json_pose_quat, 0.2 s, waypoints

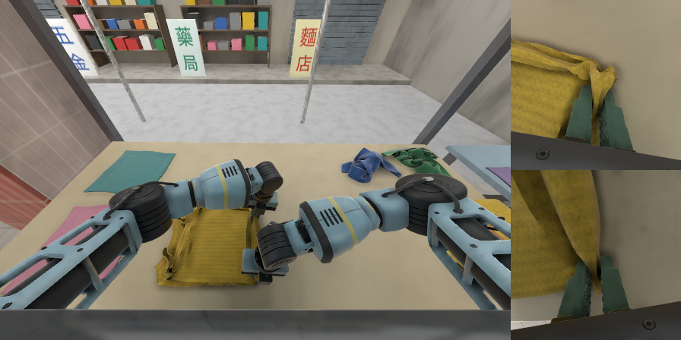R 297 -5 820, 1 18 -98, -1 -98 -18, 12. L 488 1 819, -1 17 -98, -1 -98 -17, 9. Base. Head 0 45. Camera 152 0 1391, 71 0 -71, 0 -100 0
{"right": {"position": [0.297, -0.005, 0.820], "rotation": [0.089, -0.996, 0.006, -0.004], "gripper": 0.012}, "left": {"position": [0.488, 0.001, 0.819], "rotation": [0.088, -0.996, 0.003, 0.006], "gripper": 0.009}, "base": [0.000, 0.000, 0.000], "head": [0.000, 0.785]}

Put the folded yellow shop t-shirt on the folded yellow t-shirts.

{"right": {"position": [0.298, -0.007, 0.817], "rotation": [0.084, -0.996, 0.006, -0.002], "gripper": 0.006}, "left": {"position": [0.487, 0.000, 0.817], "rotation": [0.084, -0.996, 0.005, 0.009], "gripper": 0.004}, "base": [0.000, -0.001, 0.000], "head": [0.000, 0.786]}
